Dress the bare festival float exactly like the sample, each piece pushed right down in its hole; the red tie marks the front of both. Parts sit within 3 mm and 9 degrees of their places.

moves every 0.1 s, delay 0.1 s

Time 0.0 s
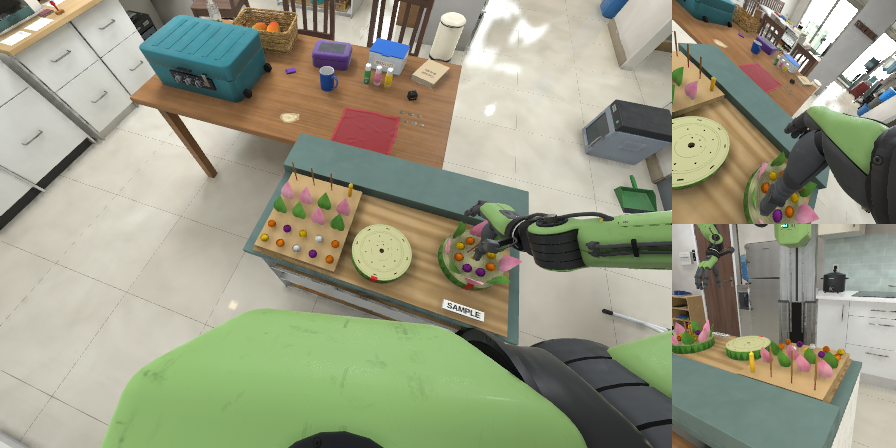C564 R585637312500600500510500600096t515488623i521606624m504606625r487607622e622531262 E505563

hold
Rm500498500
Ri498500500m500481499r500489501
Ri496500500m500456485r500458494
Ri495500500m502445462r502437467
Rm502459456r503449447
Ri498500500m502482469r502478457
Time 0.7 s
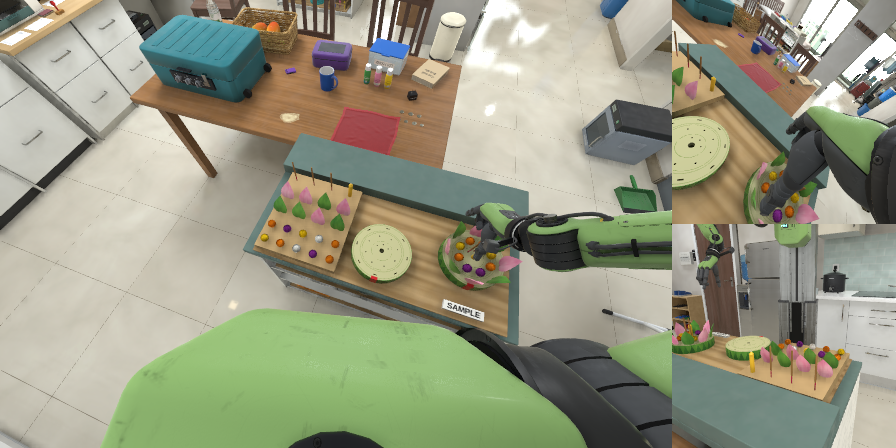C564 R585637312500600500510500600076t515488623i517605624m505553599r488550603e622531262 E505563

Rr501496479
Rm500499494r500499493
Rm500500495r500500495
R500497500
R500490500e500490500
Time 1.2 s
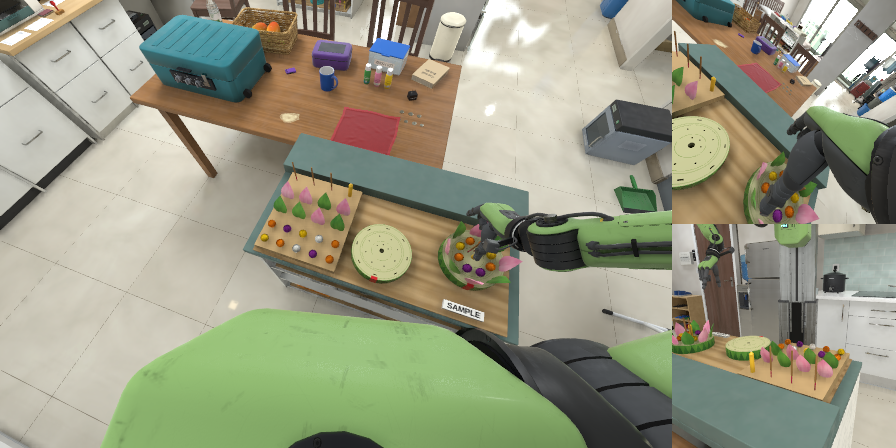C564 R585637312500600500510500600072t515488623i516605624m506544575r490540567e622531262 E505563

R500483500e500483500
R500480500e500480500
R500483499e500484499
hold
R500498500
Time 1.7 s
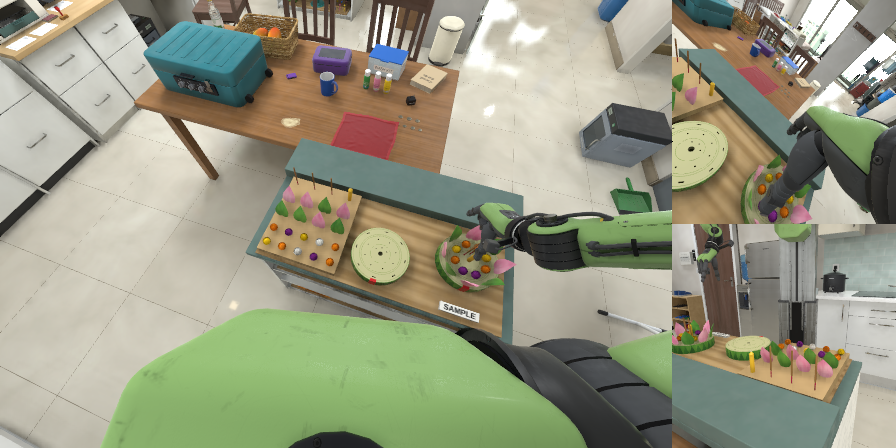C564 R585637312500600500510500600072t515488623i516605624m506544574r490540566e622532262 E505563

hold
hold
hold
E499500
E484497
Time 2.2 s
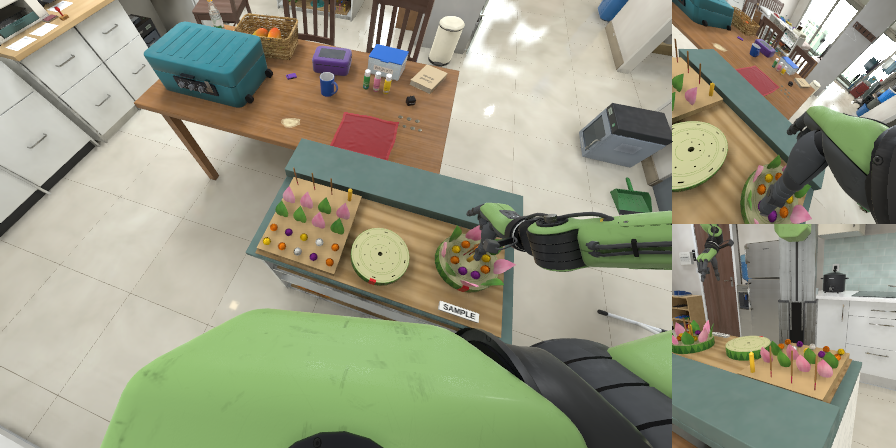C564 R585637312500600500510500600072t515488623i516605624m506544574r490540566e621531262 E505563

E455493
E421487
E397483
E391482
E407485
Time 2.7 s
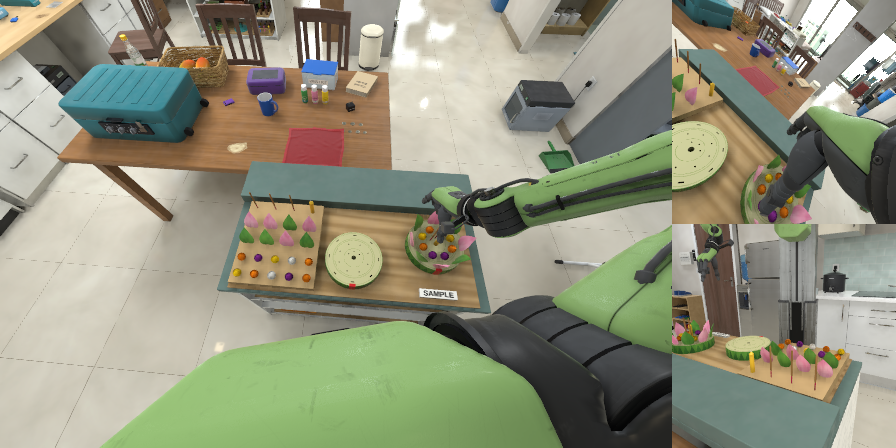C561 R557638334500600500478500598072t515488623i516605624m506544574r490540566e607532297 E488560

E439490
hold
hold
hold
hold
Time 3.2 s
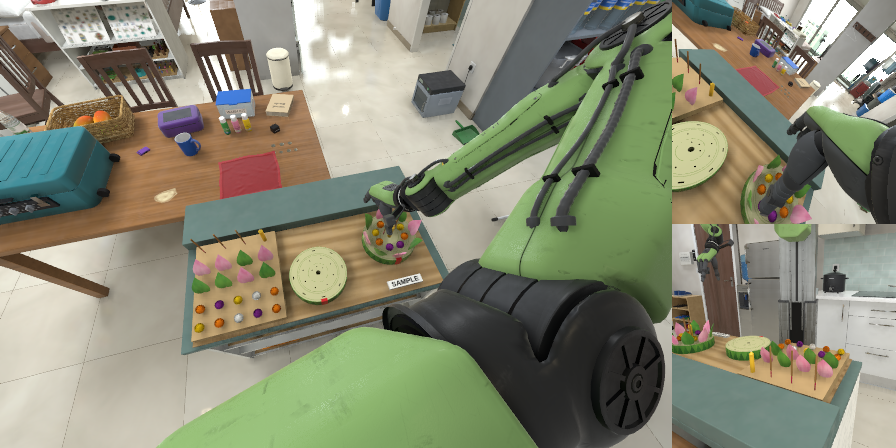C558 R528639345500600500453500588072t515488623i516605624m506544574r490540566e586533323 E472558

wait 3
B500500503
B500500509
B500500517
B500500524
B500500530
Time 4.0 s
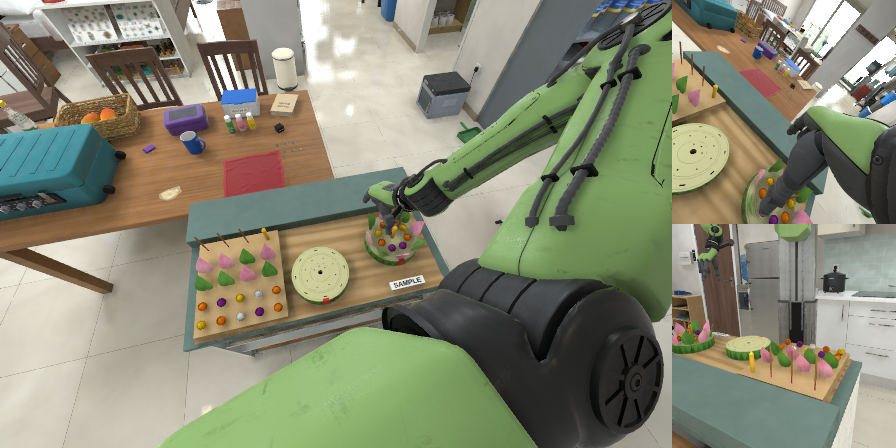C558 R528639345500600500453500588072t515488623i515605624m506544574r490540566e587533323 E472558

R498500500 B500500537
B500500543
B500500549
B500500554
B500500560
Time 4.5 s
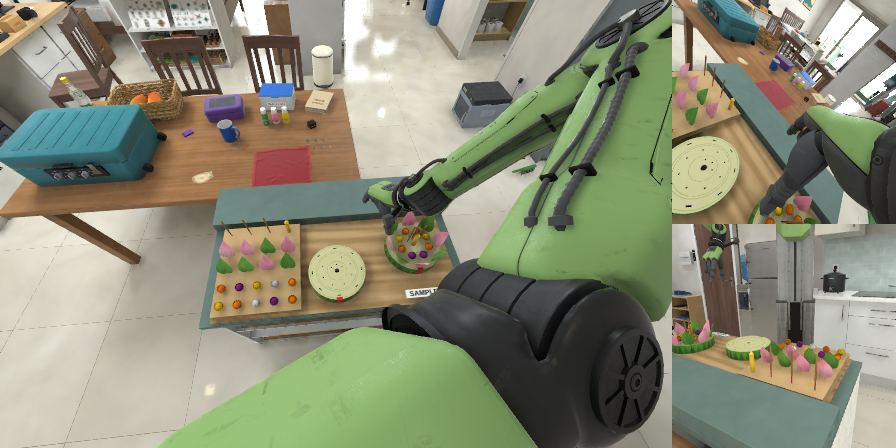C558 R527639345500600500453500588072t515488623i515605624m506544574r490540566e587532322 E472558

R499499500 B500500565
B500500570
B500500574
B500500577
B500500581
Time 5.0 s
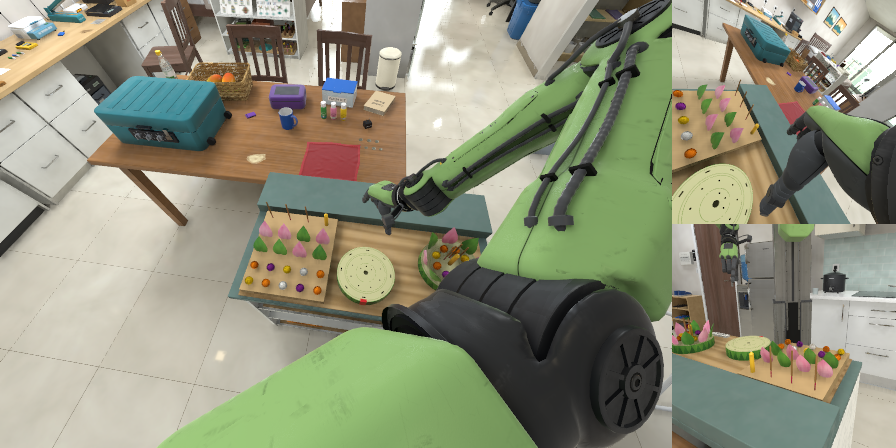C558 R527638345500600500453500588072t515488623i515605624m506544574r490540566e588532321 E472558

B500500583
B500500586
B500500588
B500500589
B500500590
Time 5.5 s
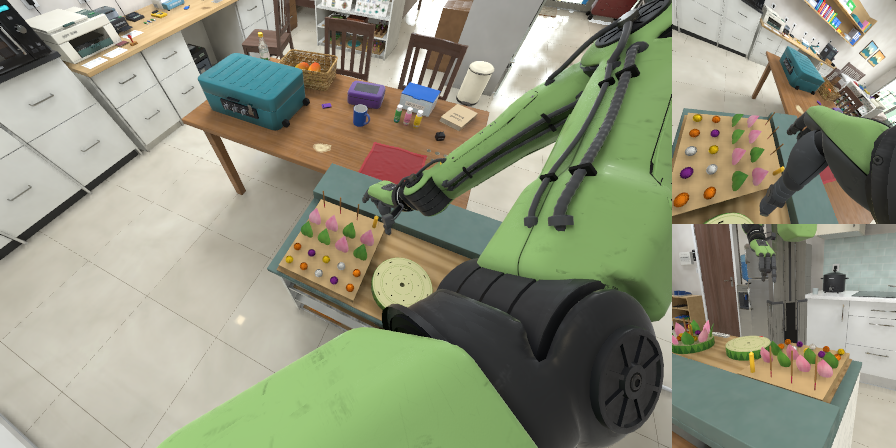C558 R527638345500600500453500588072t515488623i515605624m506544574r490540566e588532321 E472558

B500500590
B500500590
B500500588
B500500587
B500500585
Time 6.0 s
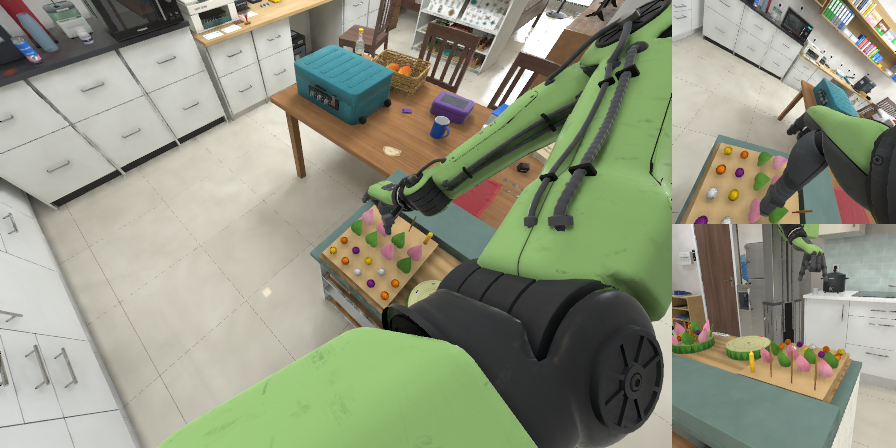C558 R527638345500600500453500588072t515488623i515605624m506544574r490540566e588532321 E472558

B500500583
B500500579
B500500576
B500500572
B500500568
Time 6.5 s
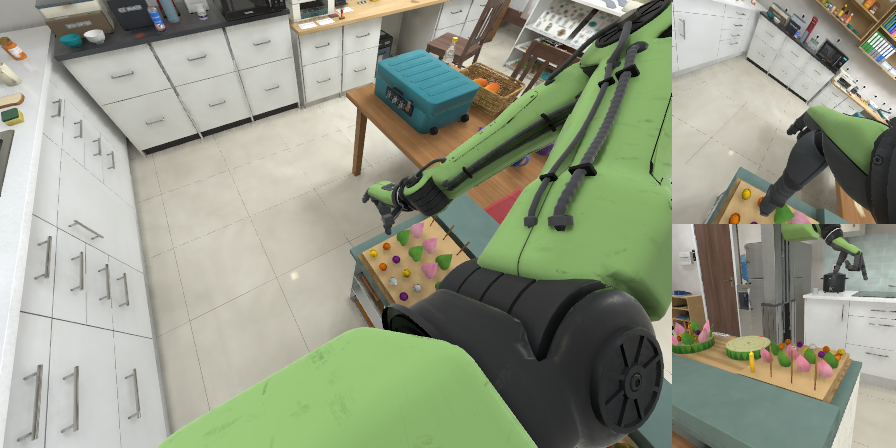C558 R527638345500600500453500588072t515488623i515605624m506544574r490540566e588532321 E472558

B500500562
B500500557
B500500551
B500500545
B500500540
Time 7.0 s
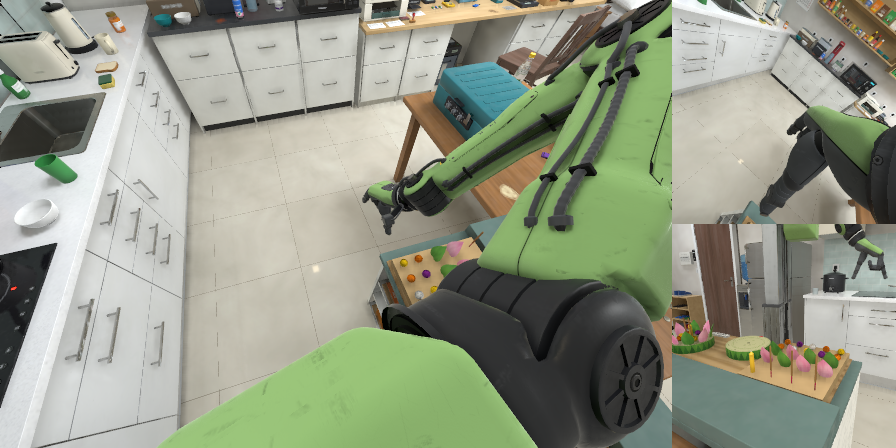C558 R527638345500600500453500588072t515488623i515605624m506544574r490540566e587532322 E472558

B500500533
R501500499 B500500527
B500500520
B500500513
R501500500 B500500506
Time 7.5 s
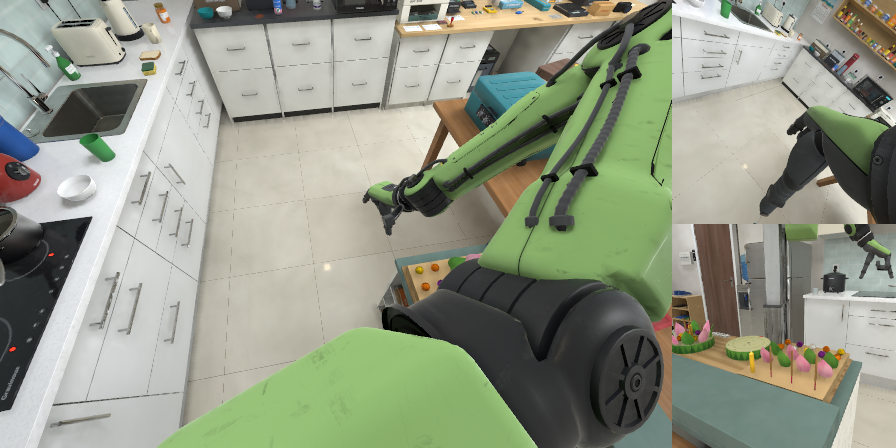C558 R528638344500600500453500588072t515488623i515605624m506544574r490540566e586533323 E472558

B505500501
R500500500 B517500500
B531500499
B544500499
B554500500
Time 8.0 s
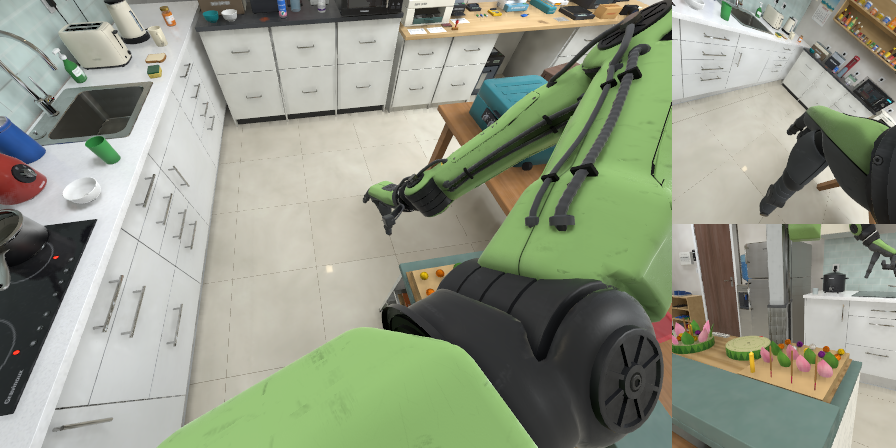C558 R527638345500600501453499588072t515488623i515605624m506544574r490540566e586533323 E472558

B561500500
B564500500
B564500499
B560500499
B553500499
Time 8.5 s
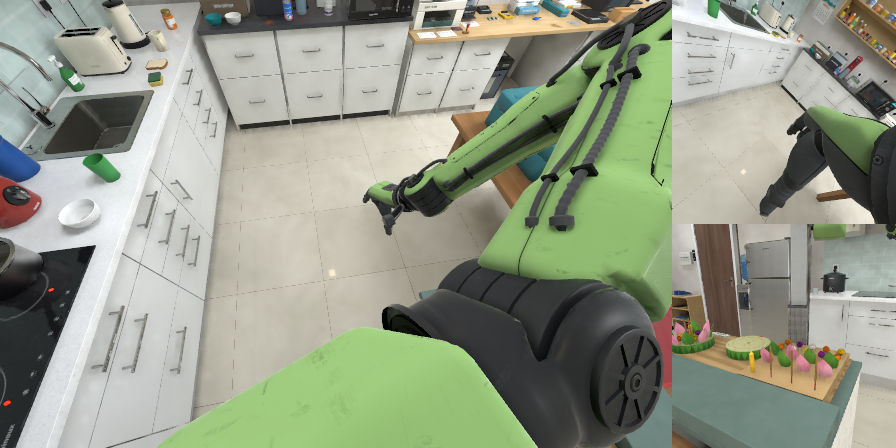C558 R528639344500600500453500588072t515488623i515605624m506544574r490540566e587533320 E472558

B543500500
B531500500
B516500500
B505500498
B500500491
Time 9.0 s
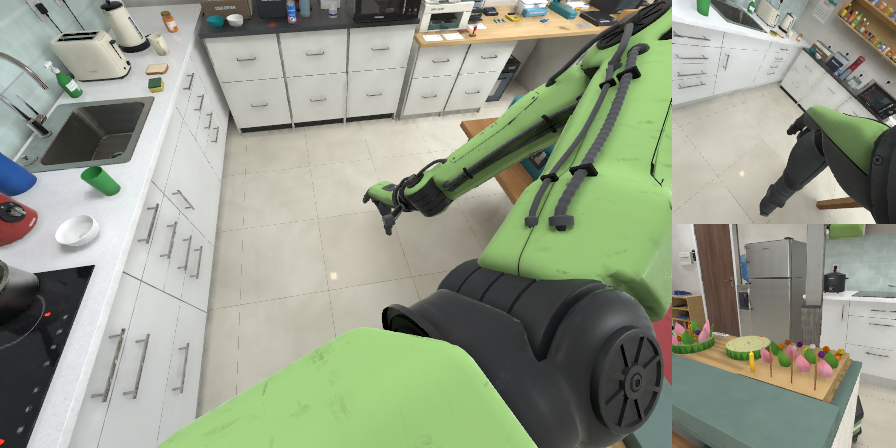C558 R528639344500600500453500588072t515488623i515605624m506544574r490540566e586533322 E472558

B499500481
B499500471
R500501502 B500500463
B500500454
R501500499 B500500445
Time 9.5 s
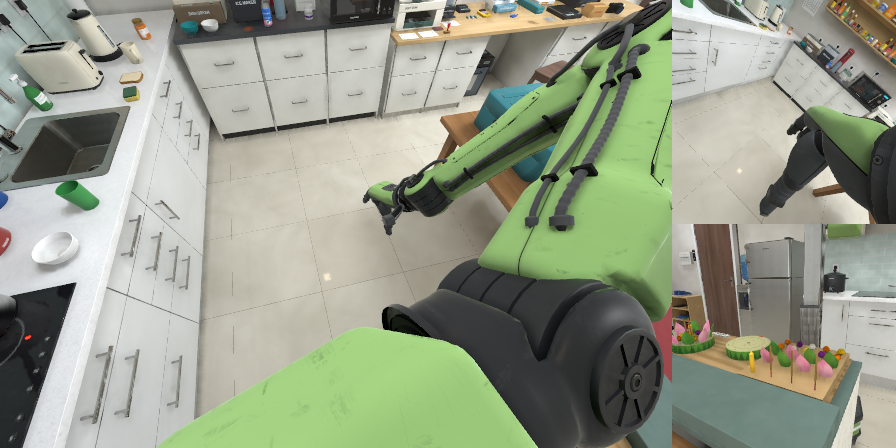C558 R528639344500600500453500588072t515488623i515605624m506544574r490540566e584533324 E472558

B500500438
B500500432
B500500427
B500500422
R500500500 B500500418
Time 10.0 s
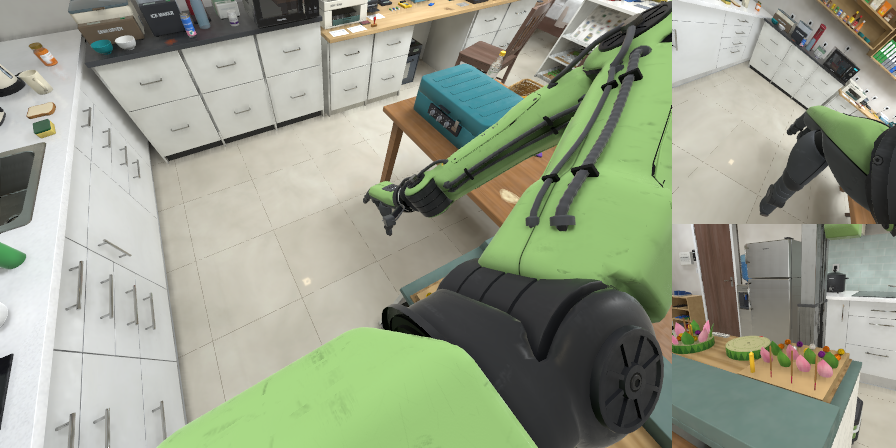C558 R528639344500600500453500588072t515488623i515605624m506544574r490540566e583533325 E472558

B500500415
B500500414
B500500414
B500500415
B500500417
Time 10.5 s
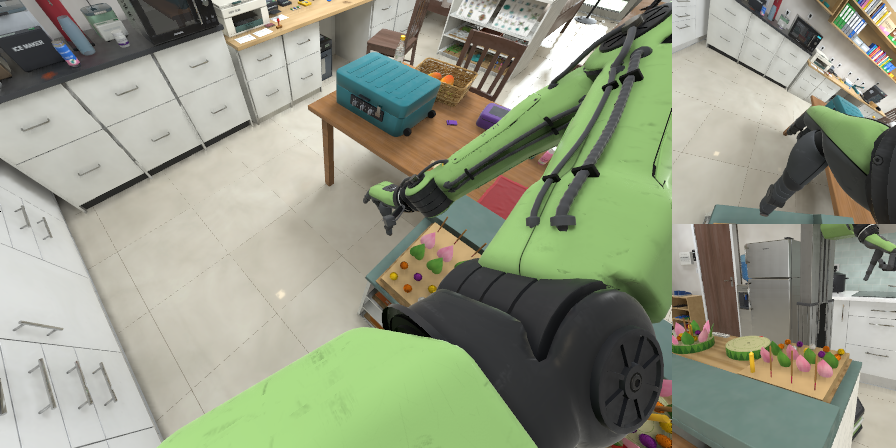C558 R528639344500600500453500588072t515488623i515605624m506544574r490540566e583533325 E472558

B500500419
B500500423
B500500428
B500500435
B500500442
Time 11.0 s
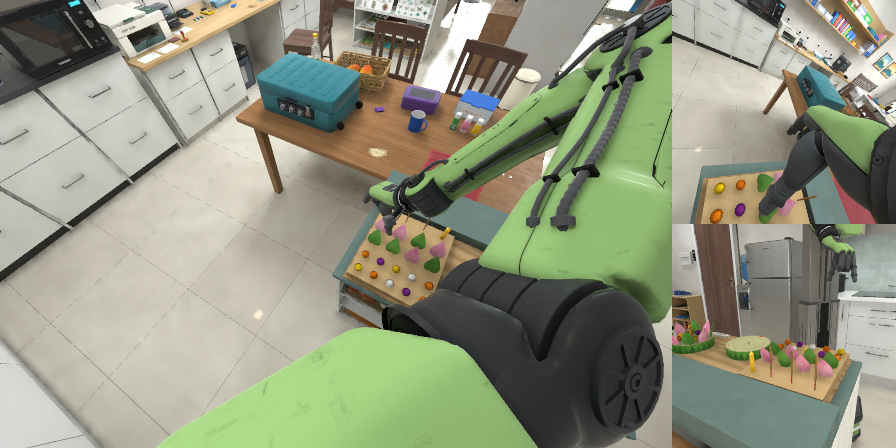C558 R528639344500600500453500588072t515488623i515605624m506544574r490540566e584533325 E472558

B500500449
B500500457
B500500466
R499499500 B500500475
B500500485
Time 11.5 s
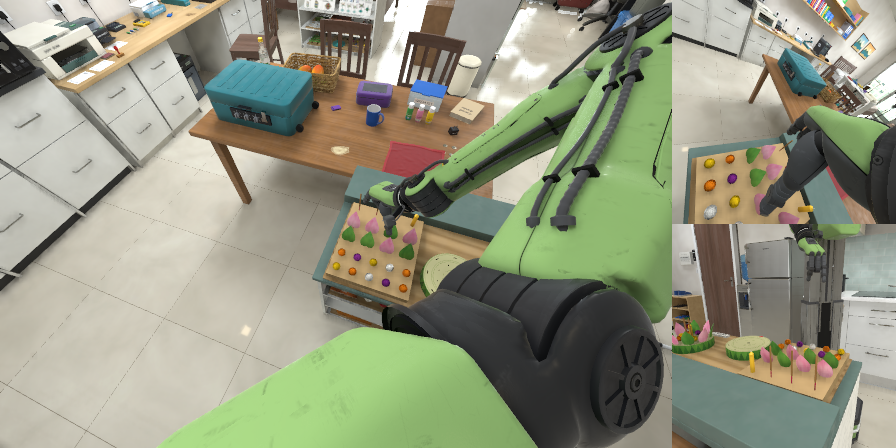C558 R528639344500600500453500588072t515488623i515605624m506544574r490540566e586533324 E472558

R498499501
hold
hold
hold
hold
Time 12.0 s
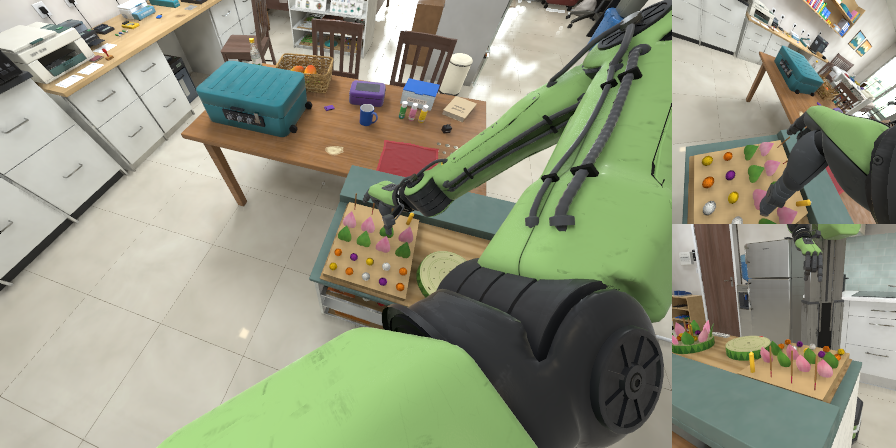C558 R528639345500600500453500588072t515488623i515605624m506544574r490540566e586533323 E472558

R501501499t500501500i500499500
R507506497500499500500t500509501i500491501
R515512495t500512501i500488501
R525521491501498501500t500515501i500484501
R531528488503497501500t500513500i500486500
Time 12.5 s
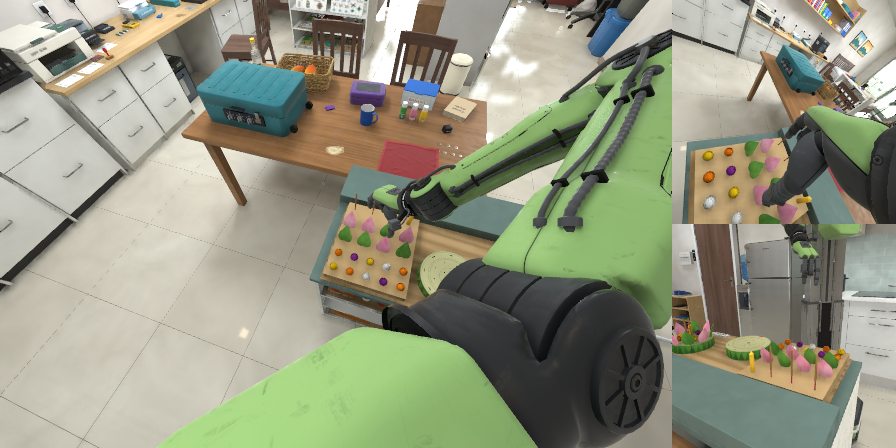C558 R532642343500600500452500588056t515498624i516595625m506544574r490540566e592537319 E472558

R533535486505497501500t500513500i500487500
R531539485506498500500t500514500i500488500
R527542485507498498500t500506500i500495500
R524546486507499495500t501517498i501484498m500500498r500500498
R521548487507499494500t500502500i500497500m501500500r501500500
